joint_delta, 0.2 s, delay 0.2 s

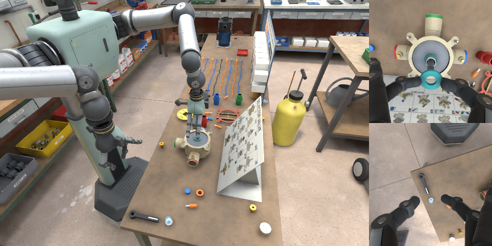R joints 123 56 -123 121 -76 12 60, 453 -300 291, 1 1 -100, -1 100 1, 36, tips 0 -28 145, 23 99 133, 0 26 147, -23 101 131. L joints 102 15 -117 85 -67 14 84, 574 82 203, 0 0 -100, -25 97 0, 28, tips 0 25 129, 23 -90 139, 0 -21 131, -23 -87 141. Torso joints 821. Base. Camera 903 -589 857, -38 65 -65, 88 47 -5

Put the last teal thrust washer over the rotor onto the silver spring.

R500500500500500500500499t500500500i500504496m500501500r500502498 L477499495495516479499485t500498499i500496497m500504498r500500500 B500500500
